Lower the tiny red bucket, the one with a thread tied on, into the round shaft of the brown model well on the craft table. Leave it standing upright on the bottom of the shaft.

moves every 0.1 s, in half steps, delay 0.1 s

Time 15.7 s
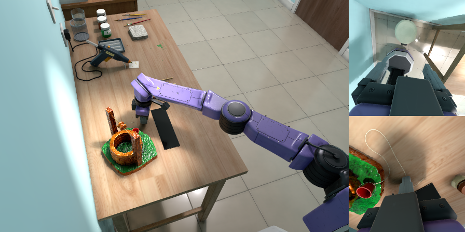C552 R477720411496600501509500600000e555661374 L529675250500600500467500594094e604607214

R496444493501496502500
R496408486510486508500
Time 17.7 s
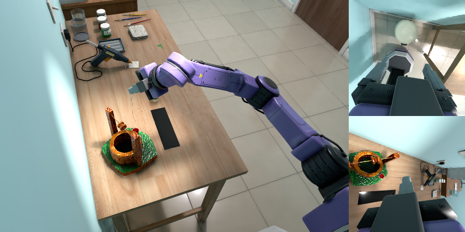C552 R472651393435570531454432557000e579652395 L529675250500600500467500594094e604607214

R500400496
R501416497505494504500
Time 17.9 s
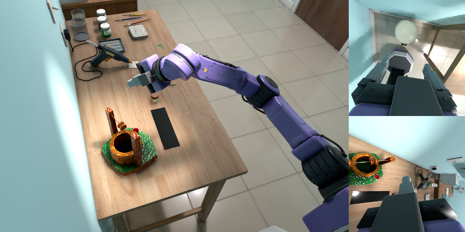C552 R471642392430566530453427550000e579651394 L529675250500600500467500594094e604607214

R499422498e470474479
R500422500e468470475
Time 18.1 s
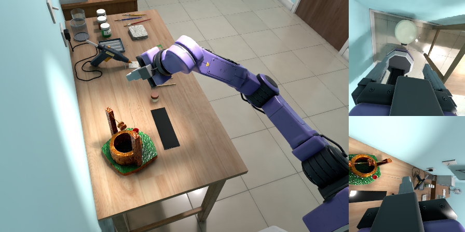C552 R471636392429565529453426549000e577649393 L529675250500600500467500594094e604607214

R500416500
R500402500
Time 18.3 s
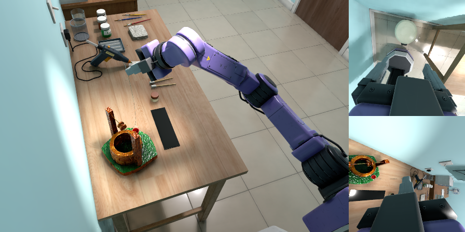C552 R471630392429564529453426548000e575647392 L529675250500600500467500594094e604607214

R502392499
R501398497
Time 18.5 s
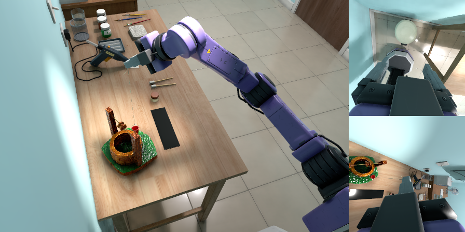C552 R471623392429565529453426548000e573644389 L528675250500600500467500594094e604607214

R502416499
R502446499
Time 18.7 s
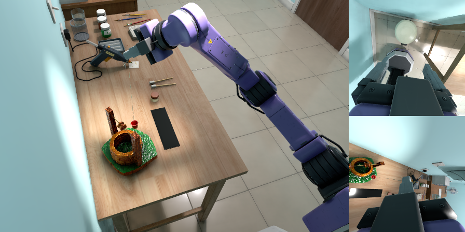C552 R471615392429565529453426548000e570639386 L529675250500600500467500594094e604607214

R500470500
R500488500
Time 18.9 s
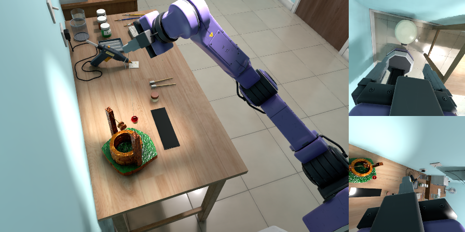C552 R471611392429565529453426548000e569635383 L529675250500600500467500594094e604607214

hold
hold
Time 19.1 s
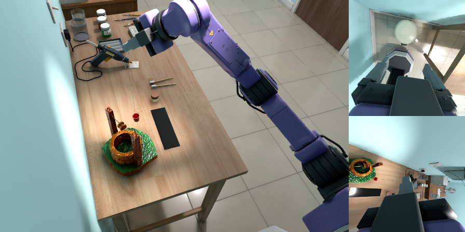C552 R471610392429565529453426548000e568634383 L529675250500600500467500594094e604607214

hold
hold
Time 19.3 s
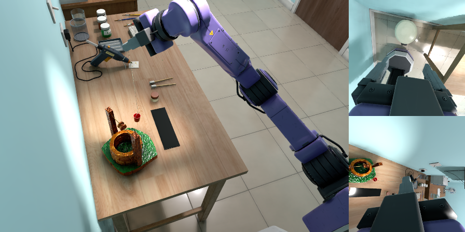C552 R471610392429564529453426548000e568634383 L529675250500600500467500594094e604607214

hold
hold
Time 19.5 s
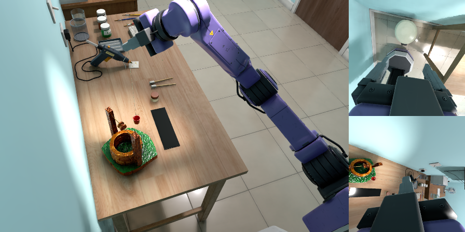C552 R471610392429564529453426548000e568634383 L529675250500600500467500594094e604607214

hold
hold
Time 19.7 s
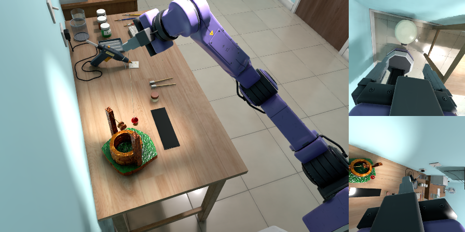C552 R471610392429564529453426548000e568634383 L529675250500600500467500594094e604607214

hold
hold
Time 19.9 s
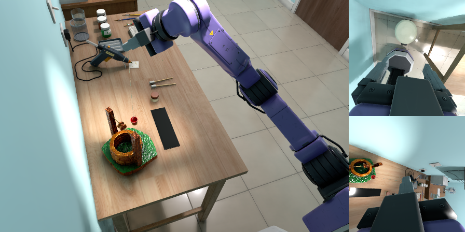C552 R471610392429564529453426548000e568634383 L529675250500600500467500594094e604607214

hold
hold
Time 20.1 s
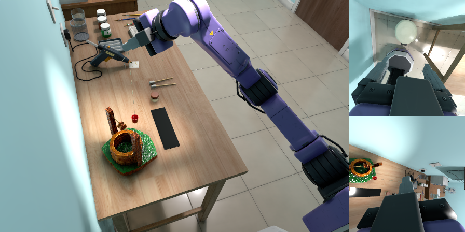C552 R471610392429564529453426548000e568634383 L529675250500600500467500594094e604607214

hold
hold
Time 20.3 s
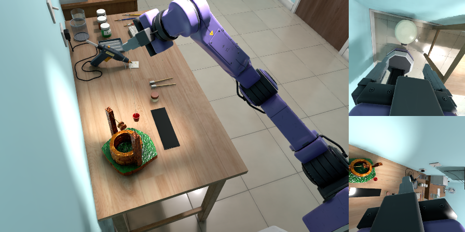C552 R471610392429564529453426548000e568634383 L529675250500600500467500594094e604607214

hold
hold
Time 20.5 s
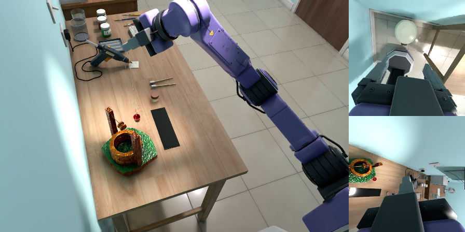C552 R471610392429564529453426548000e568634383 L529675250500600500467500594094e604607214

hold
hold
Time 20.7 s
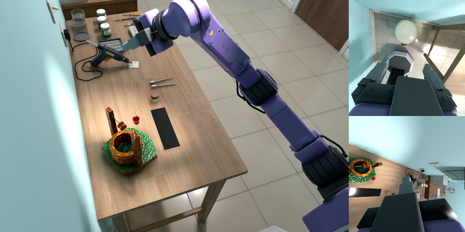C552 R471610392429564529453426548000e568634383 L529675250500600500467500594094e604607214

hold
hold
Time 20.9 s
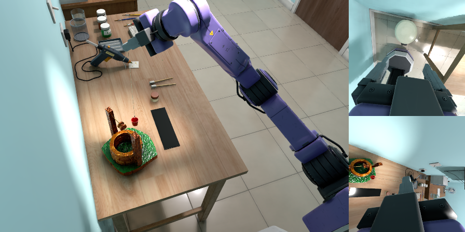C552 R471610392429564529453426548000e568634383 L529675250500600500467500594094e604607214

hold
hold
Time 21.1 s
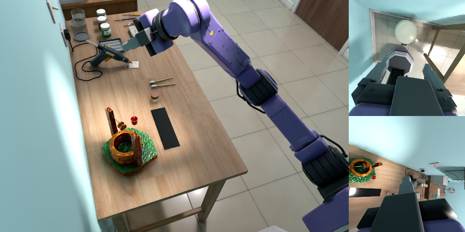C552 R471610392429564529453426548000e568634383 L529675250500600500467500594094e604607214

hold
hold
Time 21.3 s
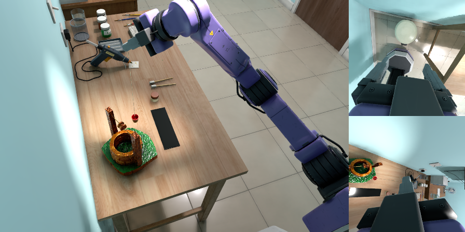C552 R471610392429564529453426548000e568634383 L529675250500600500467500594094e604607214

hold
hold
